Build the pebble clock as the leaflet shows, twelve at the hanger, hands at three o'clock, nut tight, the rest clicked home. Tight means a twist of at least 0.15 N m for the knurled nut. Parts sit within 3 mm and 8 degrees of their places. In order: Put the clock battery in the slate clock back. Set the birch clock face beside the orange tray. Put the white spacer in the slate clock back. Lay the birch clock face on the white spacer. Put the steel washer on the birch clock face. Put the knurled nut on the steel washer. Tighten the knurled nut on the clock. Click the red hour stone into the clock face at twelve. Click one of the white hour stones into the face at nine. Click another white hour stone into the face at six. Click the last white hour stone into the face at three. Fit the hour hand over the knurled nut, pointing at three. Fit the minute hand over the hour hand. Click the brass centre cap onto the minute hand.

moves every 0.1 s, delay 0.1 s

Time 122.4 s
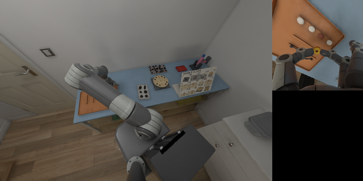C557 R427709398500600500567500574017t500477658i530605671m500517660r470606671e441574325 E466557

R549485513500473500500
R549489513500471499500
R549493513499470499500
R549496513499470500500
R549498512500471500500
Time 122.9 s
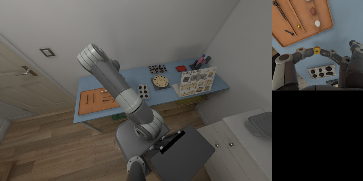C557 R457701406500600500515500599017t500477658i530605671m500517660r470606671e460560338 E466557

R547498512500471500500
R546499512499470499500
R545500512500470500500e533496518
R545500512500471500500
R546499511500471500500
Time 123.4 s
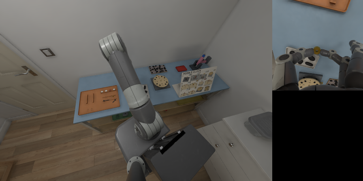C557 R484700413500600499457500590017t500477658i530605671m500517660r470606671e480556349 E466557

R545499512500470500500
R545500512500470500500
R546500512500470500500
R546500512500470500500
R547500512500470500500
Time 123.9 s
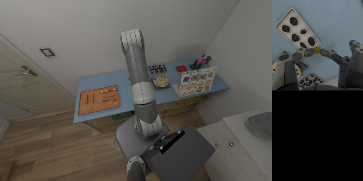C557 R509700420500600499414500551017t500477658i530605671m500517660r470606671e501555357 E466557

R548500512500471500500
R549500513501471500500
R551501513501470500500e537508506
R551503512500471500500
R550504513500473500500
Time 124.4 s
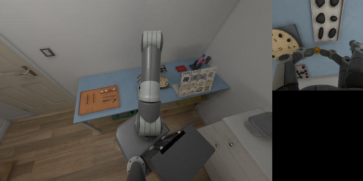C557 R536700427500600500400500495017t500477658i530605671m500517660r470606671e523558362 E466557

R551505513500475500500
R551505513501477500500
R548506512501479500500
R544506511501482499500
R538507510501486499500
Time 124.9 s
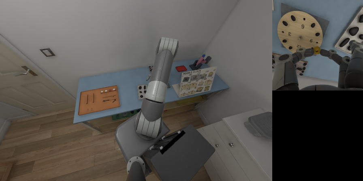C557 R564703434500600500414500449017t500477658i530605671m500517660r470606671e544568364 E466557

R531507508500490500500
R521507506500494500500
R513508503e513512500
R506505501501499499500e510506499
R502501501
